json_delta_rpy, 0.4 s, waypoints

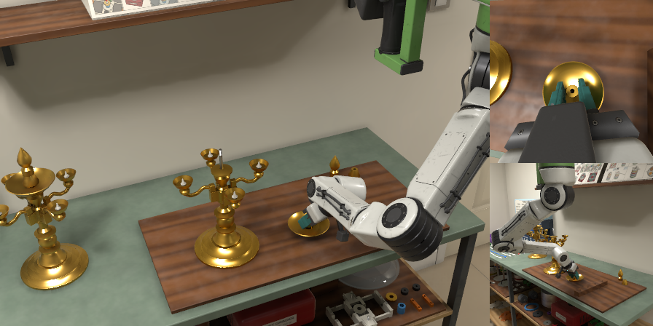R 636 269 40, 60 16 -79, 26 -97 0, 27. Base. Camera -475 847 1035, 79 -28 -54, -36 -93 -4

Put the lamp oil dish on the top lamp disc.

{"arm": {"position": {"x": 0.0, "y": 0.2, "z": 2.9}, "rotation": {"roll": 0.0, "pitch": 0.0, "yaw": 0.1}, "grip": 0.00}}
